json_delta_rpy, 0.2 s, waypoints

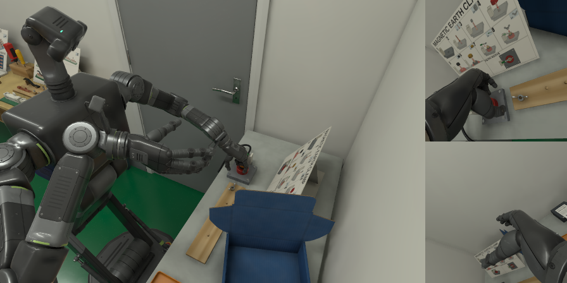R 424 -17 565, 40 90 -13, 90 -42 -14, 96, tips 15 -12 123, 21 106 124, 4 106 125, -13 107 122, -28 104 102. L 408 347 108, 0 2 -100, -97 -23 -1, 32, tips 15 -14 125, 15 -79 126, 6 -43 74, -10 -40 66, -22 -39 59. Base. Camera 678 -413 962, -34 67 -66, 89 45 0

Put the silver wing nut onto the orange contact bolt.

{"right": {"position": {"x": -0.1, "y": 0.0, "z": 0.0}, "thumb": {"thumb_x": 0.0, "thumb_y": 0.1, "thumb_z": 0.0}}, "left": {"position": {"x": 0.8, "y": -33.5, "z": -27.4}, "rotation": {"roll": -1.3, "pitch": 0.3, "yaw": 1.5}, "grip": 0.21, "thumb": {"thumb_x": 0.0, "thumb_y": -6.3, "thumb_z": 0.0}, "index": {"index_x": 0.1, "index_y": 9.2, "index_z": 0.0}, "middle": {"middle_x": 0.0, "middle_y": -0.7, "middle_z": -0.2}, "ring": {"ring_x": 0.0, "ring_y": 0.0, "ring_z": -0.1}, "little": {"little_x": 0.2, "little_y": 0.1, "little_z": 0.0}}, "base": {"forward": 0.0, "left": -0.1, "turn_left": 0.0}}
